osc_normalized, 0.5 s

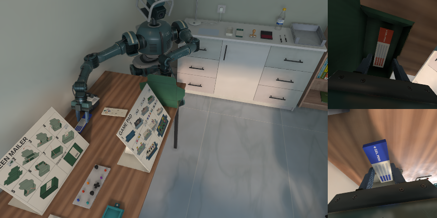R 474 -703 71, 29 -23 -93, 64 77 1, 45. L 455 -133 102, 0 1 -100, -76 66 0, 57. Base. Camera 1557 -695 1048, -66 33 -68, 46 89 -1

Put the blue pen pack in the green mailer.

[0.105, 0.289, 0.083, 0.068, 0.062, -0.176, 0.19, -0.006, 0.239, 0.012, -0.205, 0.077, 0.173, 0.08, 0.000, 0.000, 0.000]
